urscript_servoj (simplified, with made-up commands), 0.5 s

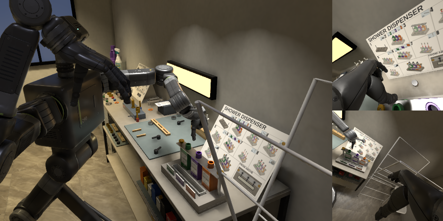R joints 107 67 -38 103 -75 116 -162, 322 -344 548, 0 0 -100, 89 45 0, 96, tips 15 -12 123, 21 106 124, 4 106 125, -13 107 122, -28 104 102. L joints 92 34 -98 102 55 -104 125, 512 203 193, 7 1 -100, -52 -85 -5, 47, tips 15 -4 124, 16 -89 126, 6 -44 74, -10 -40 66, -21 -39 59. Torso joints 307. Base. Camera 596 -845 736, -21 90 -37, 98 22 -2
right: servoj([1.8645, 1.1714, -0.6685, 1.7979, -1.3122, 2.0161, -2.8234])
right: rq_move(0)
right: set_thumb([0.015, -0.012, 0.123])
right: set_index([0.021, 0.106, 0.124])
right: set_middle([0.004, 0.106, 0.125])
right: set_ring([-0.013, 0.107, 0.122])
right: set_little([-0.028, 0.104, 0.102])
left: servoj([1.5987, 0.6001, -1.7047, 1.7867, 0.9546, -1.8161, 2.1900])
left: rq_move(130)
left: set_thumb([0.015, -0.004, 0.124])
left: set_index([0.016, -0.089, 0.126])
left: set_middle([0.006, -0.044, 0.074])
left: set_ring([-0.010, -0.040, 0.066])
left: set_little([-0.021, -0.039, 0.059])
set_torso([0.307])
set_base([0.000, 0.000, 0.0000])

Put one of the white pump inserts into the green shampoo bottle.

right: servoj([1.8634, 1.1721, -0.6684, 1.7991, -1.3123, 2.0150, -2.8235])
left: servoj([1.6061, 0.7755, -1.7219, 1.7845, 0.9165, -1.7932, 2.1882])
left: rq_move(160)
left: set_thumb([0.015, -0.012, 0.124])
left: set_index([0.016, -0.080, 0.126])
left: set_middle([0.006, -0.043, 0.074])
set_base([0.000, 0.000, -0.0004])
